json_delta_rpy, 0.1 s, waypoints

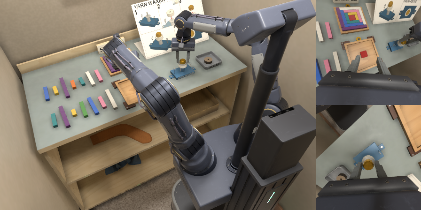R 506 7 934, 0 0 -100, 45 89 0, 39. L 448 285 1028, 47 -33 -82, -31 -93 20, 50. Camera -449 482 1742, 65 -22 -73, -37 -93 -5

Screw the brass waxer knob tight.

{"right": {"position": {"x": -0.1, "y": 0.3, "z": -1.1}, "rotation": {"roll": 0.0, "pitch": 0.1, "yaw": 29.5}}, "left": {"position": {"x": -0.4, "y": -0.5, "z": -0.2}}}
